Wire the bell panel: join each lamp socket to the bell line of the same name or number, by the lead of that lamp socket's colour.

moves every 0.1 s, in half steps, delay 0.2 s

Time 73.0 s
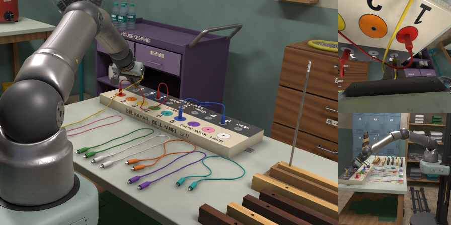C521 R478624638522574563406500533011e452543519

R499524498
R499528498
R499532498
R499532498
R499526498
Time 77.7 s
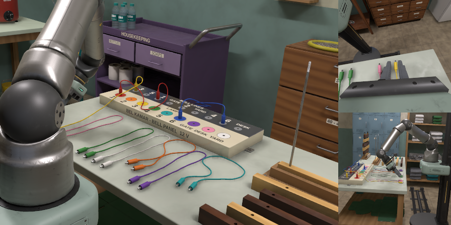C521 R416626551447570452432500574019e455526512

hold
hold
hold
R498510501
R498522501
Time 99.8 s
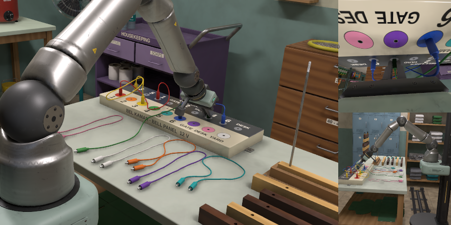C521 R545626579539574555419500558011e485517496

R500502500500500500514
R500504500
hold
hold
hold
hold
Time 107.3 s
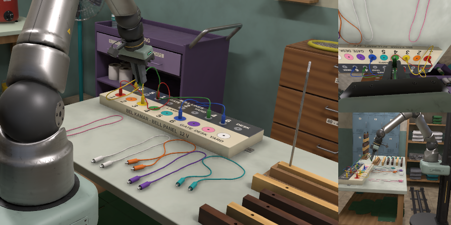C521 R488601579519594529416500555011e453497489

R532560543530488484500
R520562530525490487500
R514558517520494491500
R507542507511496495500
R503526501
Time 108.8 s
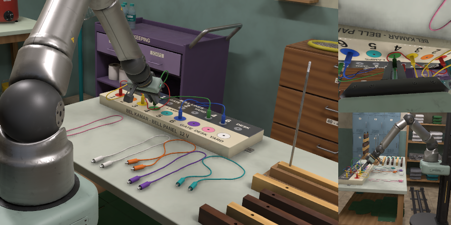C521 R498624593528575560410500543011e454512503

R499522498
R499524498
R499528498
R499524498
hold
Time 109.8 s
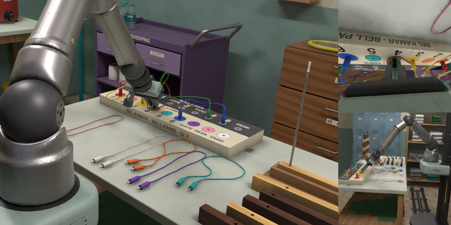C521 R498626593529574560410500543011e453514505

hold
R500498500
R500502500502500499514
hold
R499504498
hold
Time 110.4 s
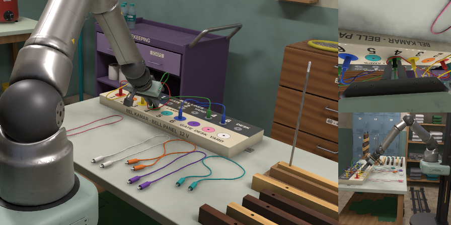C521 R498626593528574561410500543025e454514505

hold
hold
R496488491
R492472481498500501500
R486452469495502503500
R481442455489504505500
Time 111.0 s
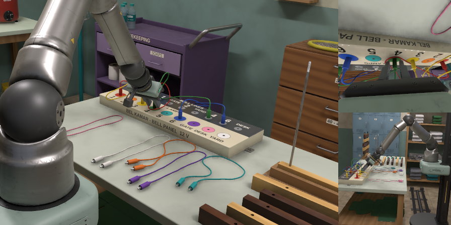C521 R497626593529574560410500543025e453514504

R476442444480504509500
R475450439471506515500
R476458437468506517500
R471462433468506517500
R470468431466506518500
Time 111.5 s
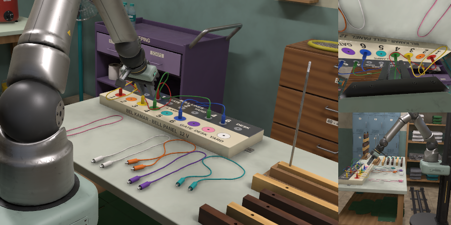C521 R492612580525584548411500546025e453499491

R470476431466506518500
R470482428466506518500
R469486424466508518500
R468490425468508520500
R468496425466506521500
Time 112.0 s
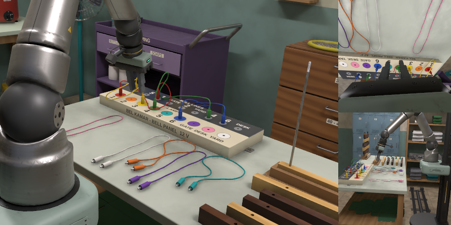C521 R484603561511597520414500551025e456491480

R469502427467506523500
R469506427469506522500
R471510426469506522500
R469518427469506522500
R472526427469508522500
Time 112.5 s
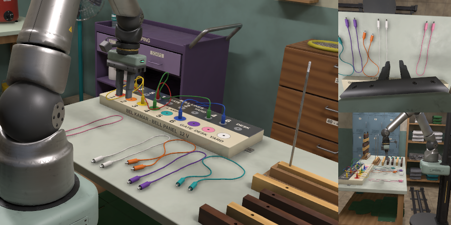C521 R475602540493599490417500556025e458489477

R471530430469508522500
R473538436470506523500
R476548441471506522500
R479556449471506522500
R482562456471506522500
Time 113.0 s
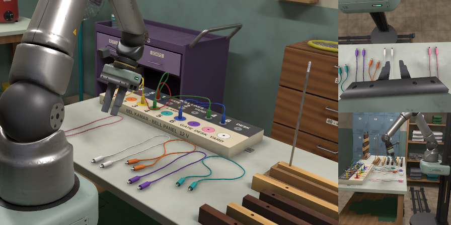C521 R467609521471589463421500561025e463493482

R488566469475506520500
R492564478480504516500
R495548489486502512500
R498530497495502506500
R499512498
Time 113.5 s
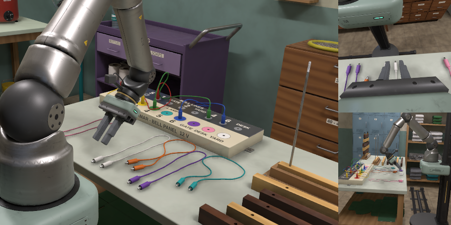C521 R463626510454570446424500565025e473509496

R499504498500500500500
hold
hold
R501510502
R499522503
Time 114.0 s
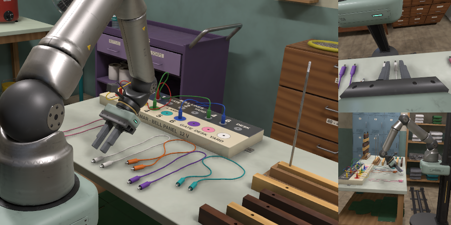C521 R462630510451567444425500566025e475513499

R499530503
R498532501500502500500e500524517
R500522500
R500512500
hold
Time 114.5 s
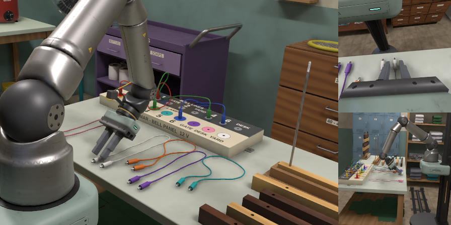C521 R462636510451567444425500566025e475518502

hold
R500500500500500500475
hold
hold
hold
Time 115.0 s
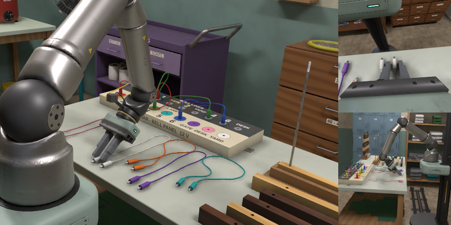C521 R462638510450567445425500566012e475519503

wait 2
R502484503502498499500
R505466507505498497500
R512444514512498489500
R523428523517496483500
R532422536522494480500
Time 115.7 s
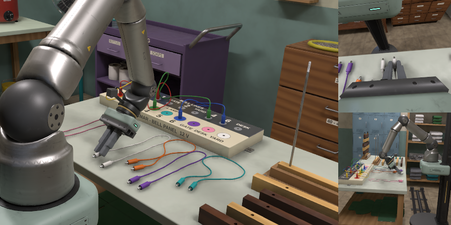C521 R463633511453570446425500566011e474515501

R539426546527492479500
R549434554527492479500
R556442561529492478500
R560452566529492478500
R560458566530492480500
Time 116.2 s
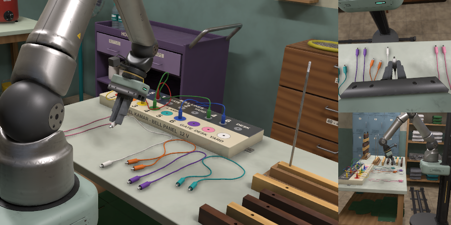C521 R474613523471588463421500561011e467498487

R562464569530494480500
R564470572530494480500
R564476572530492480500
R567480573530492480500
R567486573531492481500
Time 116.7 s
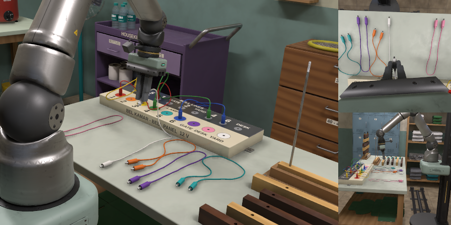C521 R491603542491599488417500555011e465493481

R567492573532492480500
R567496573532494480500
R565502574532494483500
R567510576532492483500
R565518574532492483500
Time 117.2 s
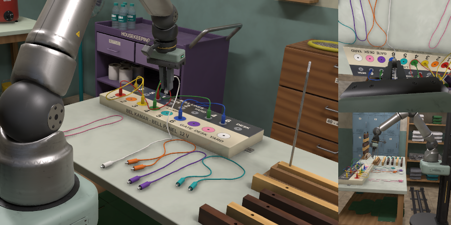C521 R510599562510598517413500549011e468495482

R563528571534494482500
R560538566535494483500
R552552559533492485500
R546562549530492487500
R531564534524494489500
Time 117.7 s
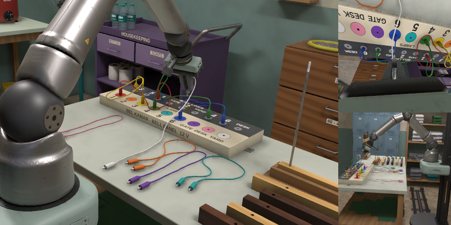C521 R527607582522586547410500543011e478503488

R518558519519496492500
R506542508
R502524503
R498510501502500499500
hold
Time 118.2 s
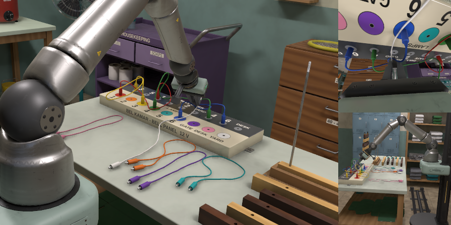C521 R534620589526575561408500540011e490515492

hold
R500502500
hold
hold
hold
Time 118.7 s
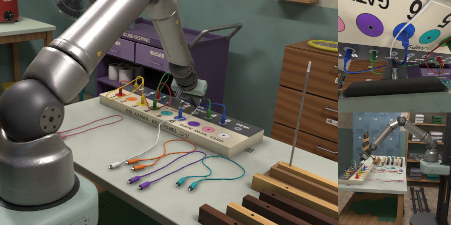C521 R534621589527574561408500540011e490516493

R499510498
R499520498
R499522498
R499520498
R499522496
R498526497
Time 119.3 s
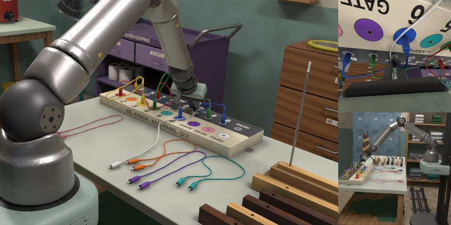C521 R534624589527574562408500540011e491517494

R499532498
R499534498
R498530497
R499528498
R499516498
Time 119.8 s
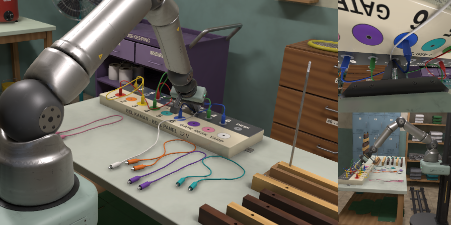C521 R534626589528572563408500540011e492519494

R499502498
R499500498
hold
hold
R499506498
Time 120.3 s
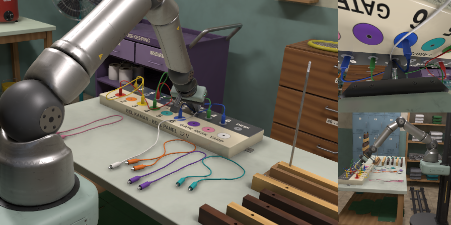C521 R534626589527574562408500540011e491519494

R498512497
R498518497
R498524497
R499530498
R498534497
R498536497
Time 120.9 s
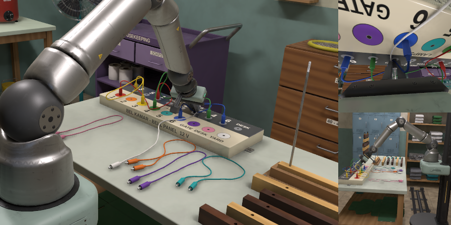C521 R534626588528573563408500540011e492519494

R498534497
R499518498
R499504498
R499500498
hold
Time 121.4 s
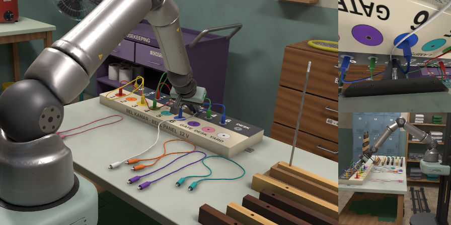C521 R534626589528572563408500540011e492519494

hold
hold
R500500500498500501510
R500500500498500501508
hold
hold
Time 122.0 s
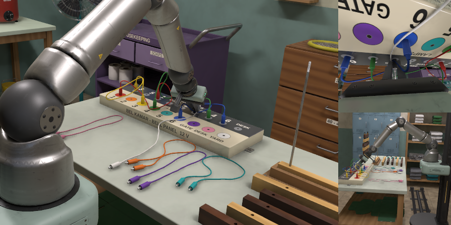C521 R534626589527574561408500540011e491519494

hold
hold
hold
R502498503
R503496505
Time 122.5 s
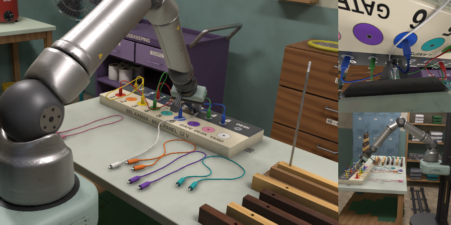C521 R534626588527574561408500540019e491519494

hold
hold
R498500501500500500481
hold
hold
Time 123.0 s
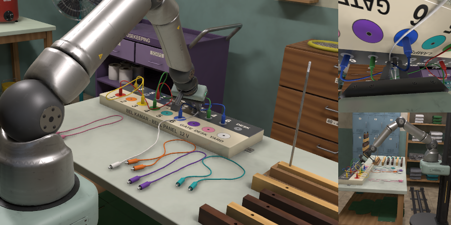C521 R534626589527574561408500540019e491519494

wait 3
R499506498
R498512497
R498518494
R498524497
R498528497
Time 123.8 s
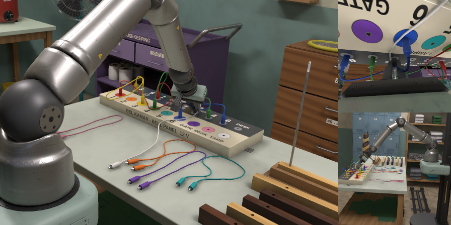C521 R534626589527574562408500540012e491519494

R498534497
hold
hold
R498520497
R498506497
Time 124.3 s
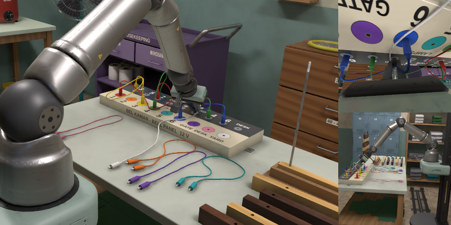C521 R534626589528572563408500540012e492519494

R498502497
hold
hold
R499502498
R499502498498500501513
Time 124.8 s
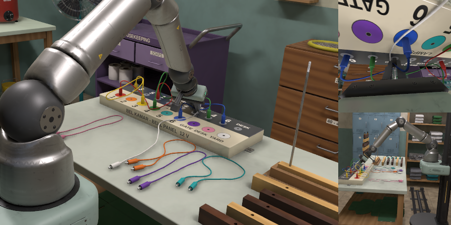C521 R534626589527574562408500540012e491519494

hold
hold
hold
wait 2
R497488492
R492472481
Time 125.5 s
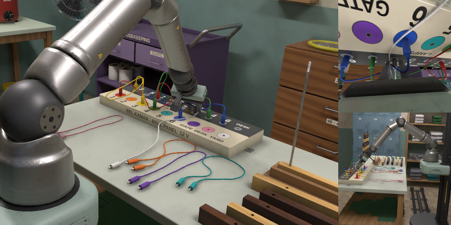C521 R534626589527575561408500540025e491519494

R482452466495502503500
R473442453487502506500
R466440443480504509500
R461448437472508512500
R458456432467508515500
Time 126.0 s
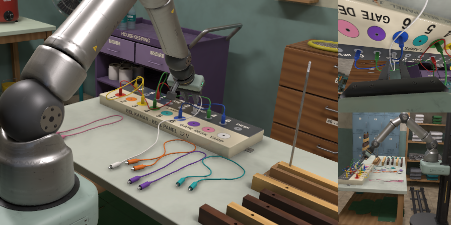C521 R529615580525579556409500541025e486509489

R454462430466508518500
R456468429466508518500
R450476428465508517500
R449482426466508518500
R451486425466508518500
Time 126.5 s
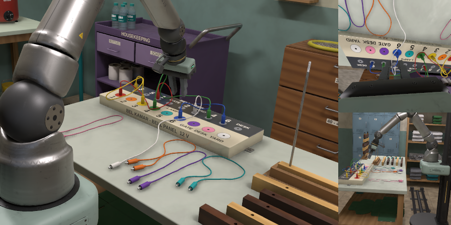C521 R517604561515595529412500547025e473496481

R449492426468508520500
R446498425468508520500
R447502423468508520500
R448506424468508520500
R446512425467508523500
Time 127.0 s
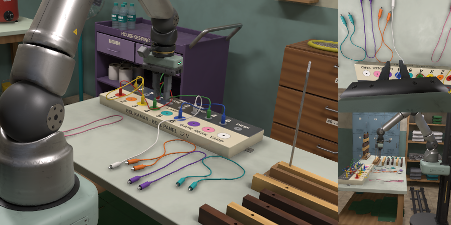C521 R502601541499600499416500554025e468491477

R447518427467508523500
R450526428469508522500
R450530430470508523500e505516521
R452538434470508523500
R454546437470508523500
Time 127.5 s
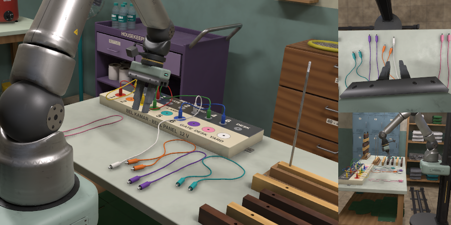C521 R488606521478593471420500560025e468491477

R461556444471508522500
R465564453473508524500
R473570465476506521500
R484566477480504516500
R491550487488504511500
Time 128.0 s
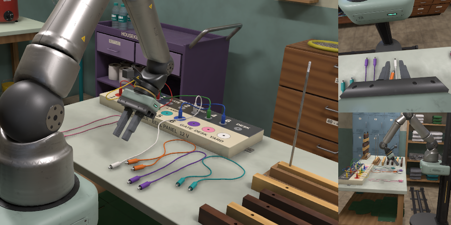C521 R477621505456575450425500566025e474501488

R497530495495502506500
R499514498
hold
hold
hold
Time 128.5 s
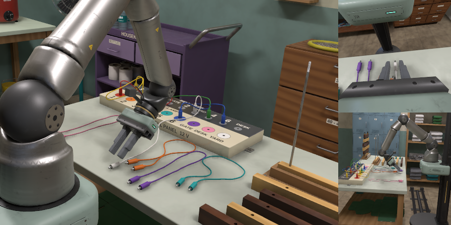C521 R475630503450567445426500567025e480513496

R500512500
R500522500
R499530503
R499530503
R499522503
R501512502
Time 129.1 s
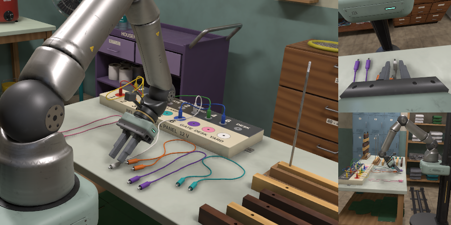C521 R475634503450567445426500567025e481516498

hold
hold
R499500498500500500475
hold
hold
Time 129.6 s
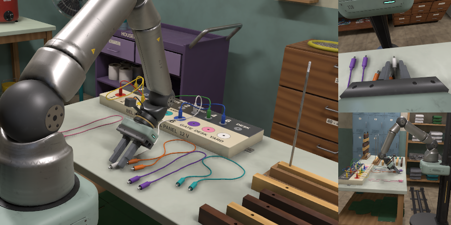C521 R475638503450567445426500567025e481518500

hold
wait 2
R501486502502500499500
R505468504504500495500
R512446506512500489500
R521432512519500485500
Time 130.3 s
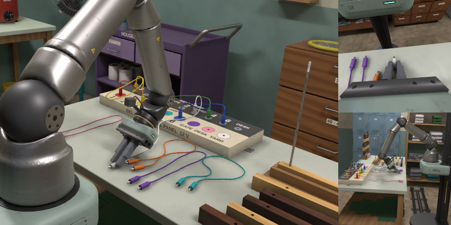C521 R475637503450567446426500567011e481517499

R533426516522500480500
R541428520523500477500
R550436526525500476500
R558442531527500476500
R564448533527498476500
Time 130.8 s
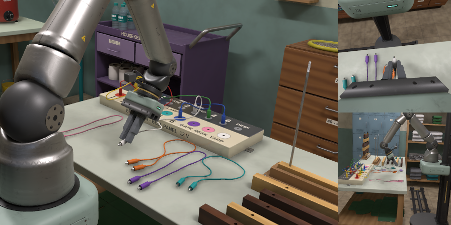C521 R482619507462583459426500567011e474499485

R567454534527498476500
R571462536525500476500
R573468535525500476500
R572474538527500476500
R575478538527500476500
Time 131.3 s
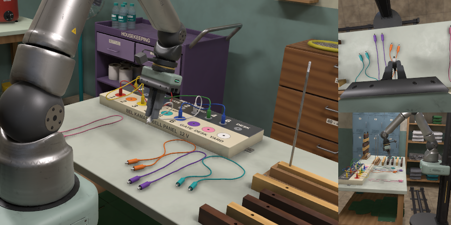C521 R500605516483597482426500567011e469489472

R578484539527500476500
R577490542526500475500
R577494542528500474500
R579500540529498475500
R578508539527498476500
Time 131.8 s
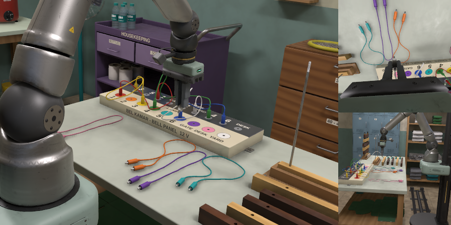C521 R521600527506600507426500567011e470487468

R575518538527500476500
R572528538527500476500
R568540536527500476500
R558552531526500475500
R546562524525500476500
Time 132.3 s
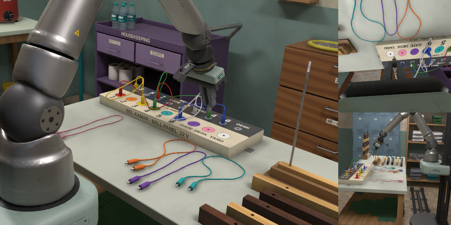C521 R542603538528591532425500566011e478491470

R531562517522498482500
R517556510516498489500
R505540504508500494500
R501524502
R500512500500500500500
